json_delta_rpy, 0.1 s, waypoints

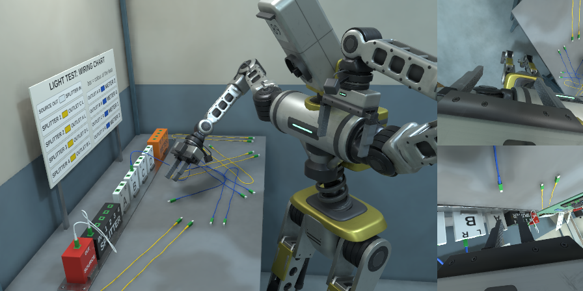R 322 -405 97, 76 24 -60, -23 97 10, 30. L 159 176 387, 8 -5 -100, -1 -100 5, 110. Base. Camera 792 742 726, -46 -80 -39, -86 51 -3

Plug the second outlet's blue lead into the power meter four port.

{"right": {"position": {"x": 0.6, "y": 1.4, "z": -4.5}, "rotation": {"roll": -1.4, "pitch": -1.8, "yaw": -3.1}}, "left": {"position": {"x": 0.0, "y": 0.0, "z": -0.4}, "rotation": {"roll": 0.3, "pitch": 0.4, "yaw": -0.1}}, "base": {"forward": -0.5, "left": 0.1, "turn_left": 0.0}}
